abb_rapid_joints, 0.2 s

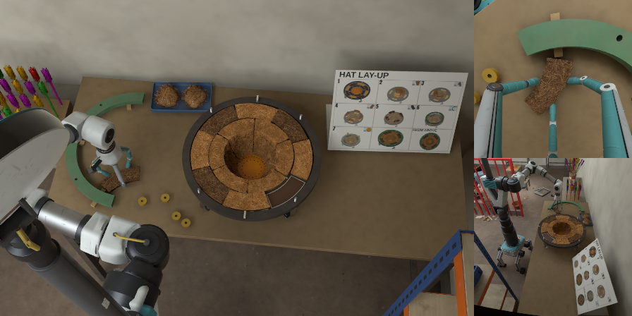R joints 102 -2 114 102 -93 -65 -51, 353 -537 12, 0 0 -100, 69 -72 0, 67, tips 0 -39 199, 35 20 199, -35 20 200. Torso joints 309. Base. Camera -336 156 1748, 17 -44 -88, -95 -31 -2
MoveAbsJ [101.5,-2.2,114.2,101.6,-92.9,-64.7,-50.8], vmax, fine, tool0;
g_MoveTo 67.1;
Set_thumb [0.0,-39.3,198.9];
Set_index [34.7,20.4,198.9];
Set_middle [-34.9,19.8,199.7];
Set_torso [308.8];
Set_base [0.0,0.0,0.0];

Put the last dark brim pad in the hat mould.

MoveAbsJ [103.7,-2.7,111.9,103.4,-95.0,-66.7,-48.9], vmax, fine, tool0;
g_MoveTo 52.1;
Set_thumb [0.0,-35.3,198.4];
Set_index [32.8,16.5,198.9];
Set_middle [-31.4,17.1,199.0];
Set_base [0.1,0.0,0.0];
